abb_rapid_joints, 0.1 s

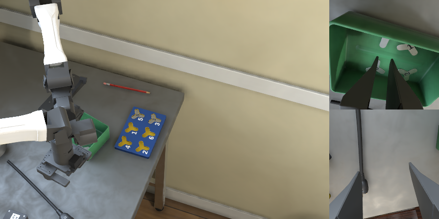R joints 50 30 69 82 90 49, 273 3 928, -1 -3 -100, -1 100 -3, 75. L joints 45 -18 135 60 88 -43, 193 198 871, 1 -7 -100, 100 3 1, 19. Camera 937 -555 2262, -30 54 -79, 86 51 3
T_ROB_R: MoveAbsJ [49.9,30.3,69.2,82.1,90.4,49.4], vmax, fine, tool0;
T_ROB_R: g_MoveTo 75.0;
T_ROB_L: MoveAbsJ [45.2,-17.7,135.0,59.6,87.6,-42.9], vmax, fine, tool0;
T_ROB_L: g_MoveTo 19.0;

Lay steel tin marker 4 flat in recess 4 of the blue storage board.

T_ROB_L: MoveAbsJ [46.9,-17.6,136.1,60.1,88.6,-47.2], vmax, fine, tool0;
